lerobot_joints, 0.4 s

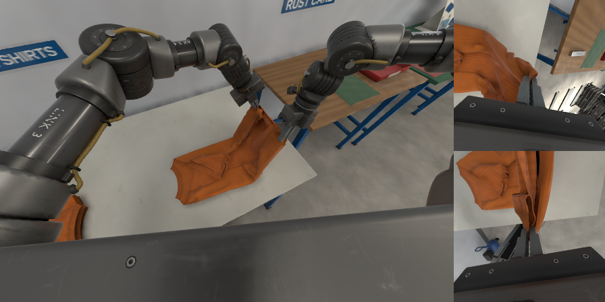R joints 105 44 -108 117 -67 20 -35, 437 -233 283, -18 25 -95, 30 -91 -29, 5. L joints 95 -10 -104 60 -49 11 4, 612 -165 282, 16 -47 -87, 27 -82 50, 3. Torso joints 852. Base. Head -5 58. Camera 119 -6 733, 53 -5 -85, -9 -100 0
{"right_j1.pos": 104.5, "right_j2.pos": 43.8, "right_j3.pos": -108.1, "right_j4.pos": 116.6, "right_j5.pos": -67.1, "right_j6.pos": 20.0, "right_j7.pos": -34.6, "right_grip.pos": 4, "left_j1.pos": 95.0, "left_j2.pos": -9.7, "left_j3.pos": -103.6, "left_j4.pos": 59.7, "left_j5.pos": -49.4, "left_j6.pos": 10.8, "left_j7.pos": 4.1, "left_grip.pos": 3, "t1.pos": 851.5, "forward.pos": 0.0, "left.pos": 0.0, "turn_left.pos": 0.0, "pan.pos": -5.0, "tilt.pos": 58.0}

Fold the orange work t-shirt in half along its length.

{"right_j1.pos": 104.6, "right_j2.pos": 42.4, "right_j3.pos": -107.0, "right_j4.pos": 116.9, "right_j5.pos": -66.9, "right_j6.pos": 21.4, "right_j7.pos": -32.8, "right_grip.pos": 2, "left_j1.pos": 95.4, "left_j2.pos": -6.5, "left_j3.pos": -102.4, "left_j4.pos": 64.5, "left_j5.pos": -49.6, "left_j6.pos": 9.4, "left_j7.pos": 4.9, "left_grip.pos": 1, "t1.pos": 851.6, "forward.pos": 0.0, "left.pos": 0.0, "turn_left.pos": 0.0, "pan.pos": -5.0, "tilt.pos": 58.0}
